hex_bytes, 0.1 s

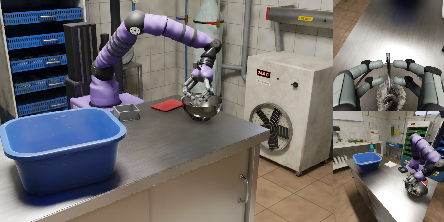R 111 512 1504, -33 80 -50, -84 0 55, 18, tips 18 -17 130, 18 17 131, -18 17 130, -18 -17 131. Camera 619, 0 35 94, 100 1 0

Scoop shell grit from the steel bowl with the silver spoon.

7F98038228077D87FBDB7800800800800800800800800800800800800
